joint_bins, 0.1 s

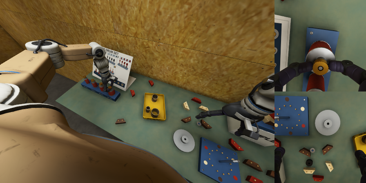R joints 108 28 -99 112 -84 14 84, 356 -201 262, 0 0 -100, 0 100 0, 126, tips 0 -74 146, 0 74 147. L joints 78 54 -94 78 -75 -4 125, 396 444 99, 0 0 -100, -98 -19 0, 23, tips 0 21 130, 0 -19 131. Torso joints 638. Base. Head 28 51. Camera 84 37 651, 55 29 -78, 47 -88 0

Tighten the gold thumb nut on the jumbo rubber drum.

128 128 128 128 128 128 128 255 128 128 128 128 128 128 128 128 128 128 128 128 127 14 128 126 126 128 131 126 128 128 128 128 128 128
